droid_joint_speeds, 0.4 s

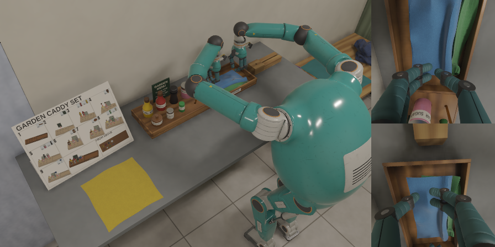R joints 104 41 -68 74 -90 95 55, 572 -86 897, -5 0 -100, -100 -1 5, 20, tips 0 -36 146, 12 1 142, -12 1 142. L joints 106 45 -71 81 -91 90 -121, 573 88 901, 4 -1 -100, -100 0 -4, 4, tips 0 11 146, 12 -10 146, -12 -10 146. Torso joints 415. Base. Camera -451 974 2074, 55 -39 -74, -58 -81 0

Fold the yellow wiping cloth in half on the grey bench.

[0.00, 0.17, 0.05, 0.43, 0.01, 0.01, 0.26, 0.84, 0.000, 0.000, 0.000, 0.000, 0.000, 0.000, 0.000, 0.000, 0.000, 0.02, 0.13, 0.06, 0.29, 0.11, 0.09, 0.18, 0.97, 0.000, 0.000, 0.000, 0.000, 0.000, 0.000, 0.000, 0.000, 0.000, 0.000, 0.000, 0.000, 0.000]
